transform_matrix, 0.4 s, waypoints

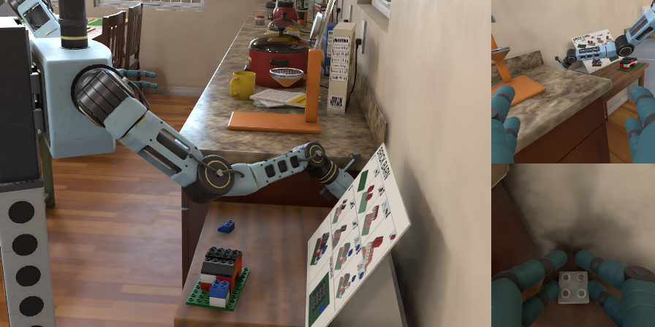R 730 -265 33, 75 -15 -64, -19 -98 0, 7, tips 19 -14 128, 19 10 127, -19 21 130, -19 -21 131. L 283 340 241, 42 -91 -7, -89 -40 -21, 112, tips 19 66 131, 19 -66 131, -19 -66 131, -19 66 131. Base. Camera -182 -1474 682, 40 85 -35, 91 -41 3
right matrix: 0.631 -0.193 0.752 0.730 -0.125 -0.981 -0.147 -0.265 0.766 -0.001 -0.643 0.033; gripper: 0.007; thumb: 0.019 -0.014 0.128; index: 0.019 0.010 0.127; middle: -0.019 0.021 0.130; ring: -0.019 -0.021 0.131
left matrix: -0.160 -0.894 0.419 0.283 -0.149 -0.398 -0.905 0.340 0.976 -0.207 -0.070 0.241; gripper: 0.112; thumb: 0.019 0.066 0.131; index: 0.019 -0.066 0.131; middle: -0.019 -0.066 0.131; ring: -0.019 0.066 0.131
base: 0.000 0.000 0.000

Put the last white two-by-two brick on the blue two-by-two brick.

right matrix: 0.631 -0.192 0.752 0.730 -0.124 -0.981 -0.147 -0.265 0.766 -0.001 -0.643 0.059; gripper: 0.004; thumb: 0.019 -0.016 0.129; index: 0.019 0.011 0.128; middle: -0.019 0.010 0.127; ring: -0.019 -0.009 0.127
left matrix: -0.161 -0.894 0.419 0.283 -0.151 -0.397 -0.905 0.340 0.975 -0.209 -0.071 0.241
